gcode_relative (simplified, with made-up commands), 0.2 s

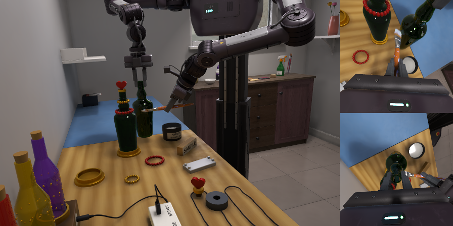R 330 -290 266, 0 0 -100, -41 91 0, 26. L 340 -156 172, 1 -60 -80, -94 -28 20, 10. Base. Camera 1203 327 429, -84 -47 -27, -47 88 -6

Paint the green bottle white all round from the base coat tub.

T1 G91 G1 X0.0 Y0.0 Z0.0 A0.2 B0.1 C-1.0 S0.0
T2 G91 G1 X1.0 Y0.4 Z14.7 A0.0 B0.0 C0.0 S0.0
